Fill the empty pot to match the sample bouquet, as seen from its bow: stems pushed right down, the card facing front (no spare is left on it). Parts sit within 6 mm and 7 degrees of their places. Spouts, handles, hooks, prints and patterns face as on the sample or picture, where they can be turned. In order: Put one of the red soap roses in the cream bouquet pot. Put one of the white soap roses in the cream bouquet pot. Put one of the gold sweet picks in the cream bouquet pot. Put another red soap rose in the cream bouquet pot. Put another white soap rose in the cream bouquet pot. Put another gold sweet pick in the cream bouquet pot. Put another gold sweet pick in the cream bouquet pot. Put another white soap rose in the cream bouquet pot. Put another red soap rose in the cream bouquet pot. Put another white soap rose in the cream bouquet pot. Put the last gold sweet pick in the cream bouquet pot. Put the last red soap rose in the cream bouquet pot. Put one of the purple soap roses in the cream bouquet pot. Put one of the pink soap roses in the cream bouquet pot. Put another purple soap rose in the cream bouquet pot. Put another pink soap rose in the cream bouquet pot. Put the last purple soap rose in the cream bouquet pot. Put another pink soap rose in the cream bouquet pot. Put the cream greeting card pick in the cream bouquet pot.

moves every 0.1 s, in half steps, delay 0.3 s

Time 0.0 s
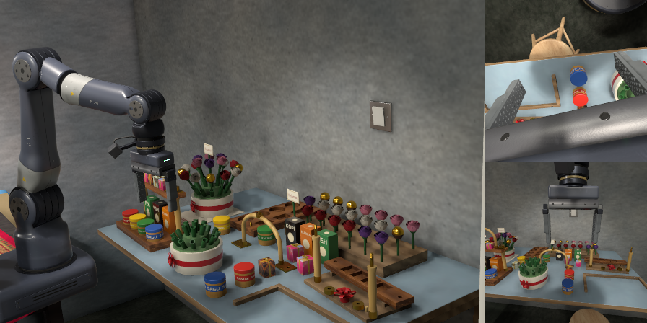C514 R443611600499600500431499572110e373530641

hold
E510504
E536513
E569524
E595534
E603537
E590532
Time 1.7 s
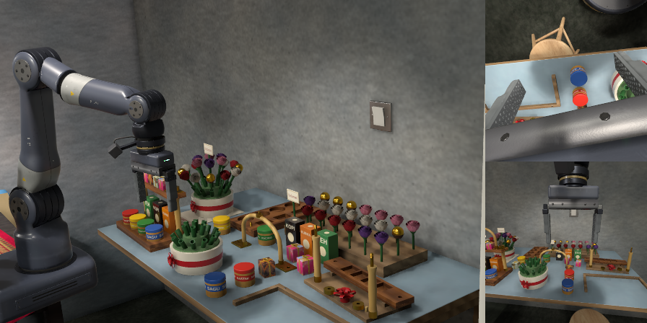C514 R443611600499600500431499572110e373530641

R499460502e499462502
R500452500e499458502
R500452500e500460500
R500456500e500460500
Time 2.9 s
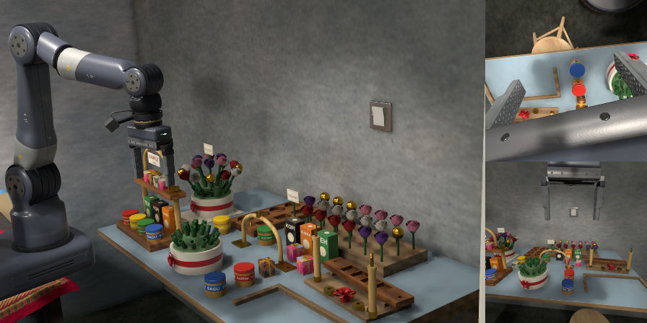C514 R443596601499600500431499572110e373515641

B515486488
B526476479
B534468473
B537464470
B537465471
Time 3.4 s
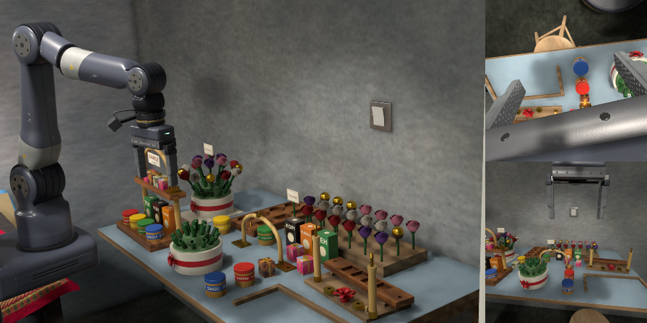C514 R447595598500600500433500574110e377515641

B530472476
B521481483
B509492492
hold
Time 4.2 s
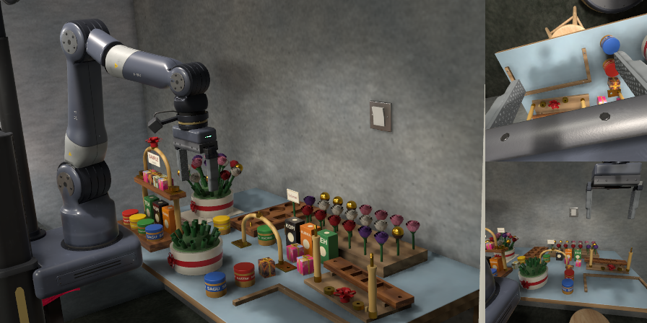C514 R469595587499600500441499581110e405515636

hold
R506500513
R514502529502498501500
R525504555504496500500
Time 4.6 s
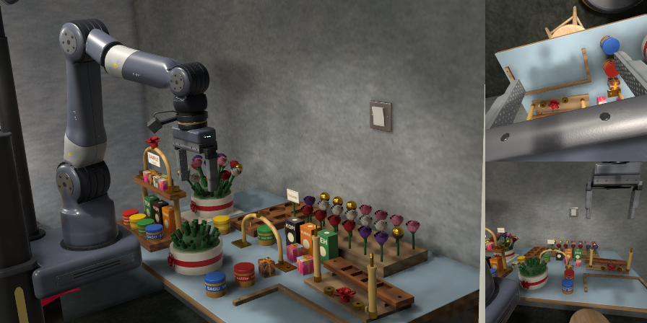C514 R469596587499600500441499581110e405515636

R536504577506494500500
R543504588509494499500
R545506593511492500500
R545506593513492501500
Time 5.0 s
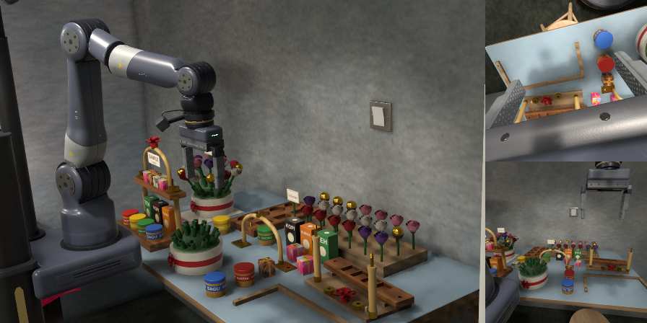C514 R473596595499600502440498580110e406515638

R546506596513490501500
R546506596513490499500
R547506594513490499500
R545506593513490499500
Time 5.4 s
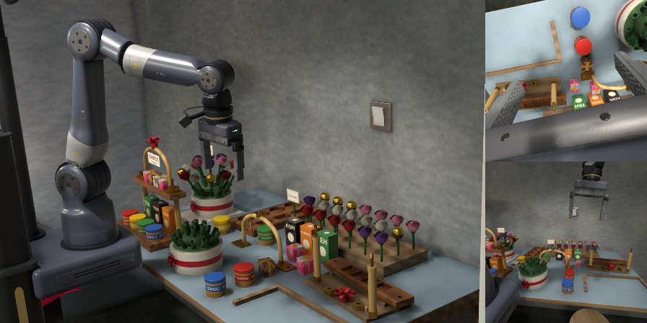C514 R484598618498599511434490575110e411516641

R546506596515490500500
R545504593515490500500
R545506593514488501500
R546506591513490501500
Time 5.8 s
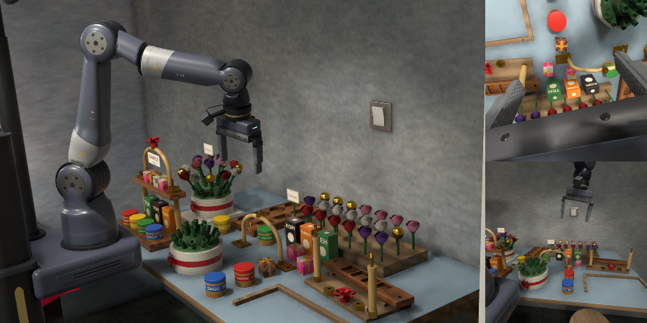C514 R493599636497598519429485569110e416517642

R547506594513490499500
R545506593513490499500
R545506593515490500500
R545506593513490499500
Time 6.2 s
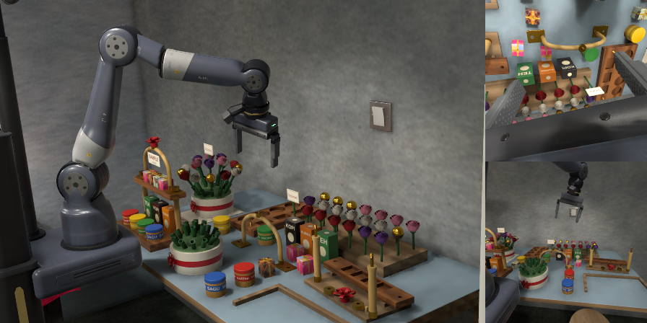C514 R504600657494596528424478561110e425520646

R545506593513492499500
R545506593511492500500
R542504590511492500500
R538504584509494499500
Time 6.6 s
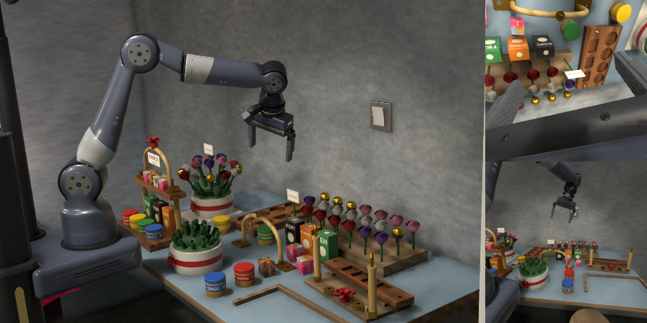C514 R514602677492593537420472553110e436526651

R534504572509496499500
R523502550
R513500527503498499500
R506498513
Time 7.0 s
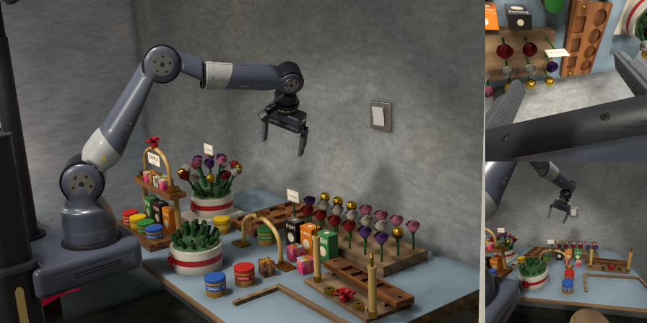C514 R524603698489590543417468546110e449536659

hold
hold
hold
hold
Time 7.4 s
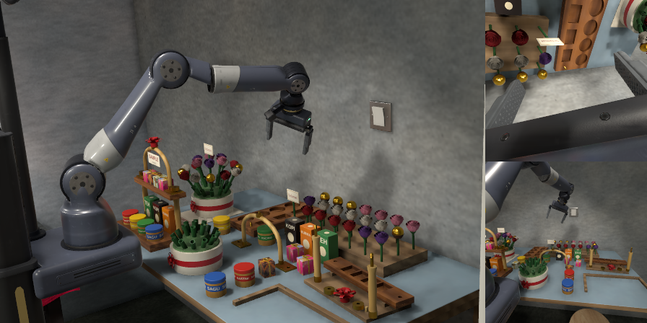C514 R526604702489589544417468545110e451538661

hold
R497496497
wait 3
R503512497498502499460
R511526494494508500460
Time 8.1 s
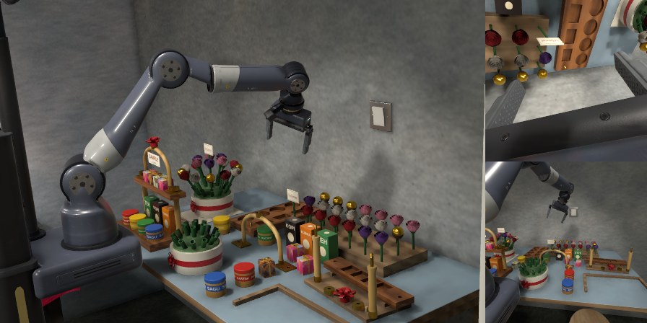C514 R526603702489589544417468545110e451538661

R521546491487514501460
R529558488480520501460
R533566487478524500460
R530562488477526499463
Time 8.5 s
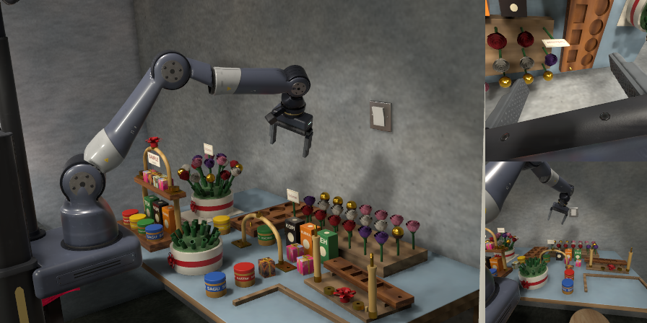C514 R529609701491591540419470551091e453540662

R528560490477526499500
R529558488477526499500
R529562486476526501500
R530562488477524499500
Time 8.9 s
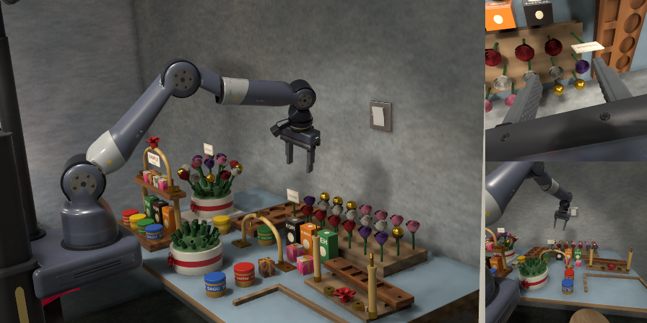C514 R535622699496596527429479567059e457545664

R530562488477522499500
R528558490481520499500
R521544491487514499500
R511526494494508500500
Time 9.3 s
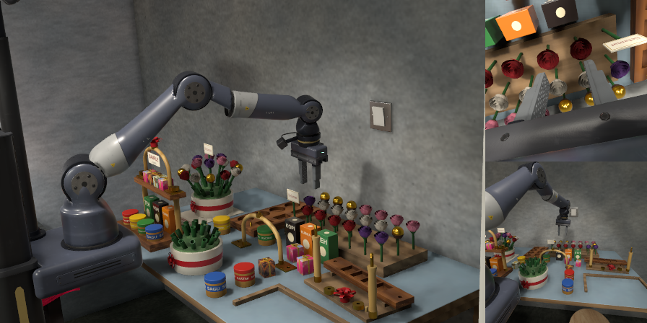C514 R543635696500600509444492582045e463554669

R503512497
R501502498
hold
hold
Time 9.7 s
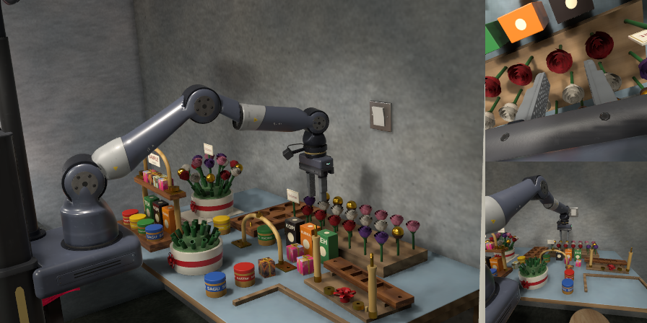C514 R547644695500600501452499588045e468564672

R503524493
R508550486499500502500
R507560488
R502554494
R498538499
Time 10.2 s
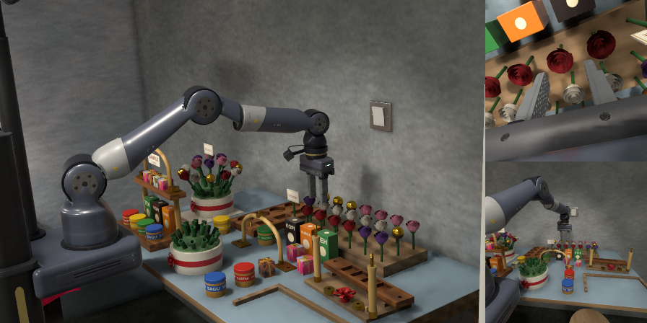C514 R547646694500600501452499588045e469566672

R496520499
R498506499
R498500499
hold
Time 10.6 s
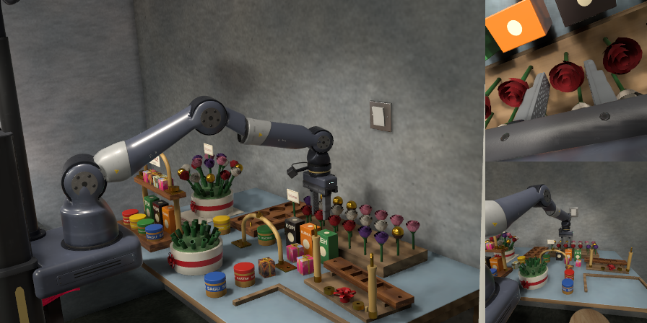C514 R548658693499600500452499588045e472572672

R498498499500500500479
hold
hold
hold
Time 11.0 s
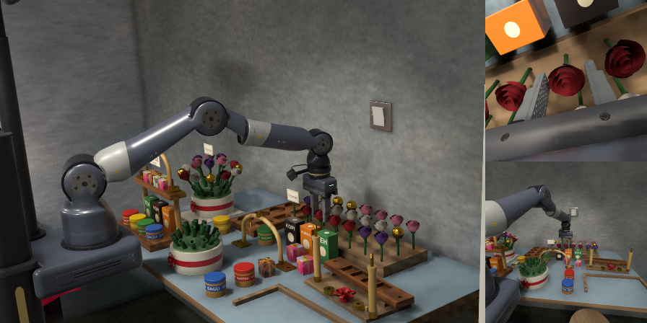C514 R548659693499600500452499588041e472573672

hold
hold
hold
R498500499500500500494
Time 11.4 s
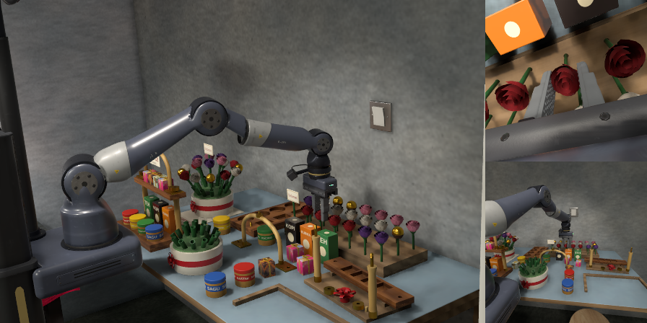C514 R548659693499600500452499588028e472573672

R498496499
R498484499
R498466499
R498438499497500501500
R494412500497500503500
R478400500496500509500
R464402499495500513500
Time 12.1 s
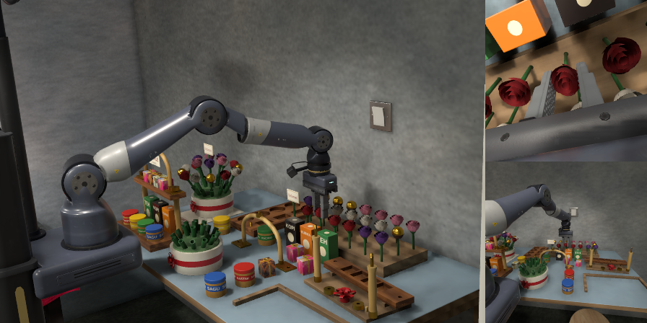C514 R548656693499600500452499588028e471571672

R444412499492500516500
R425422500489500517500
R410438499488500519500
R400450497489500522500
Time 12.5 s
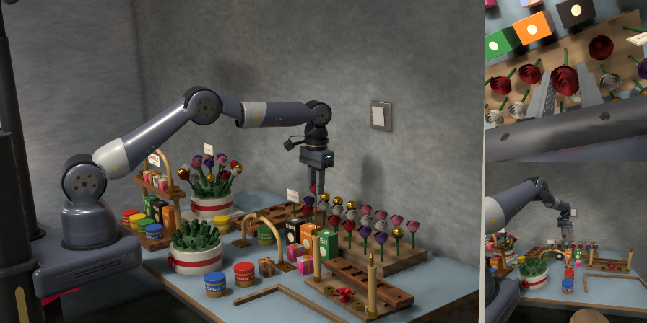C514 R543633693492600496452499588028e466561672

R394466497489500522500
R392478496489500522500
R392494491489500522500
R394512486489500522500
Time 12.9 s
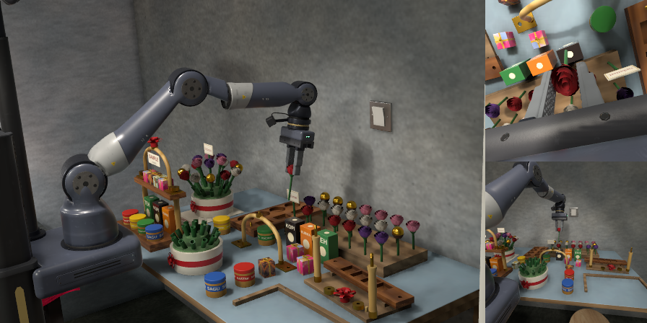C514 R523621693478597488452500588028e456547673

R400532482490500520500
R409550479491500518500
R425560479492502514500
R443558480494502510500
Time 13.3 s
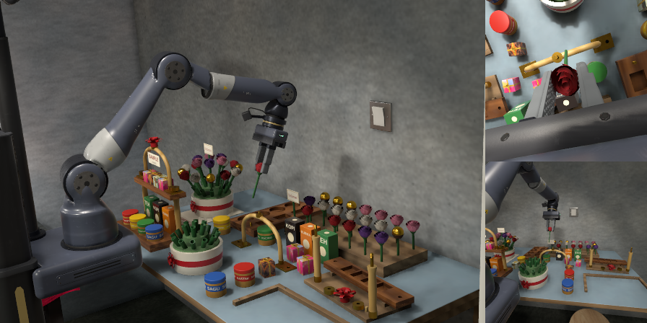C514 R500621691463591481452499588028e448538673

R464544483497500507500
R478528489498500506500
R490514494
hold
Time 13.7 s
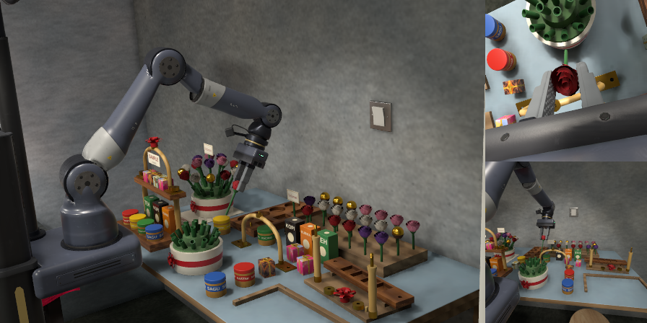C514 R485633687454586476453499588028e447538673

hold
hold
R491504494
R482512491
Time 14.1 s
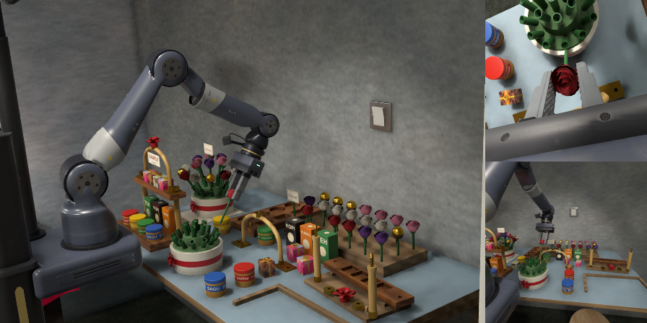C514 R484636686453585475453499588028e448538674

R482516491
R488516493
R488518493
R486520492
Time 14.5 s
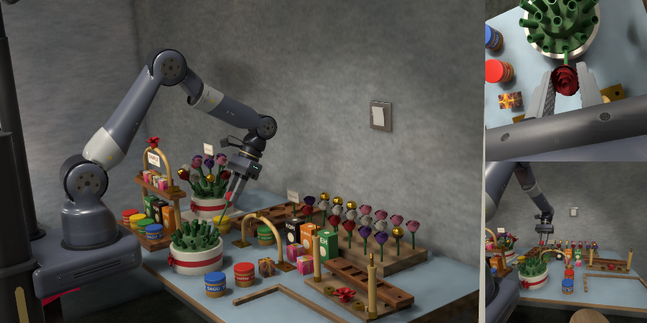C514 R481638685453585475453499588028e447538673

R484524492
R484526492
R486524492
R488518493
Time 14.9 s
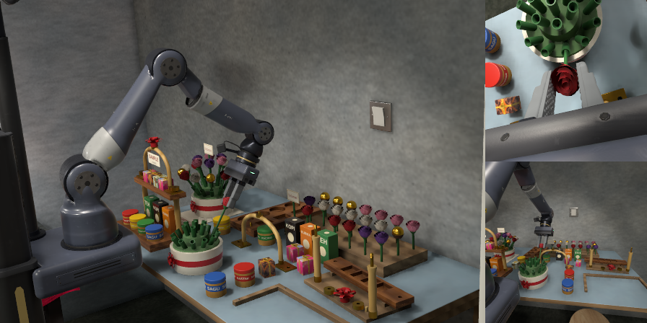C514 R479642683453585475453499588028e447538673

R491510494
hold
hold
R491508494500500500512
